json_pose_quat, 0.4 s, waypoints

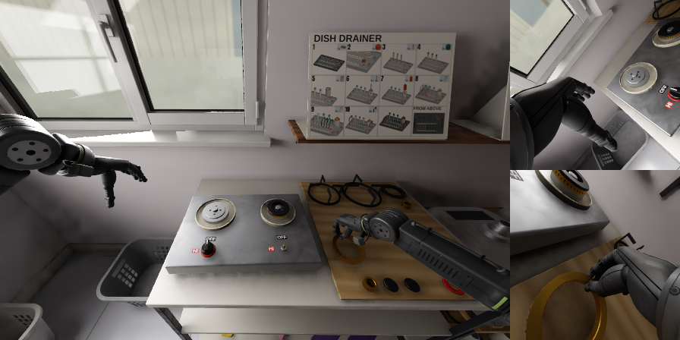R 584 -191 827, 2 1 -100, 83 56 2, 4, tips 14 30 105, 20 47 105, 5 47 104, -8 33 50, -18 33 45. L 386 417 1086, 0 0 -100, -100 0 0, 81, tips 13 10 103, 18 -89 104, 3 -90 105, -11 -90 102, -24 -88 86. Base. Camera 139 21 1374, 80 19 -56, 23 -97 0
{"right": {"position": [0.584, -0.191, 0.827], "rotation": [0.006, 0.471, 0.882, 0.009], "gripper": 0.004, "thumb": [0.014, 0.030, 0.105], "index": [0.020, 0.047, 0.105], "middle": [0.005, 0.047, 0.104], "ring": [-0.008, 0.033, 0.050], "little": [-0.018, 0.033, 0.045]}, "left": {"position": [0.386, 0.417, 1.086], "rotation": [0.001, 0.707, -0.707, 0.000], "gripper": 0.081, "thumb": [0.013, 0.010, 0.103], "index": [0.018, -0.089, 0.104], "middle": [0.003, -0.090, 0.105], "ring": [-0.011, -0.090, 0.102], "little": [-0.024, -0.088, 0.086]}, "base": [0.000, 0.000, 0.000]}

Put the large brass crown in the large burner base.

{"right": {"position": [0.660, -0.217, 0.887], "rotation": [0.005, 0.595, 0.804, 0.008], "gripper": 0.000, "thumb": [0.023, 0.081, 0.058], "index": [0.014, 0.018, 0.086], "middle": [0.003, 0.022, 0.086], "ring": [-0.008, 0.034, 0.047], "little": [-0.018, 0.034, 0.044]}, "left": {"position": [0.387, 0.417, 1.086]}}
